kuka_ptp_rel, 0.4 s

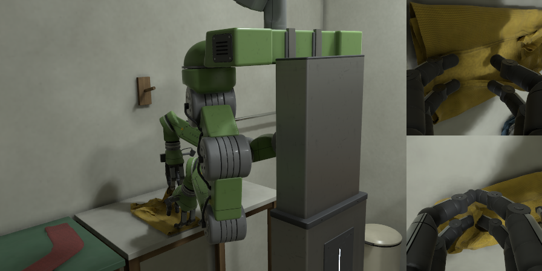R joints -24 15 45 55 114 155 -23, 534 7 97, -1 -1 -100, -95 32 1, 0, tips 19 -3 146, 18 6 148, -18 9 148, -18 -6 146. L joints -28 -50 47 108 11 -88 -128, 403 99 30, 57 -2 -82, 82 -2 57, 37, tips 19 27 147, 18 -27 146, -18 -26 147, -18 26 146. Torso joints 683. Base. Camera -649 823 579, 76 -62 -20, -64 -77 -4

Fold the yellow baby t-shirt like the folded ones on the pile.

R: PTP_REL {A1 -1.64, A2 4.56, A3 -2.99, A4 -2.23, A5 3.39, A6 -3.60, A7 13.61}
L: PTP_REL {A1 -0.10, A2 0.96, A3 -1.74, A4 0.85, A5 -0.13, A6 0.13, A7 0.05}
L: GRIP(41.3)
SET_torso({t1 1.8})
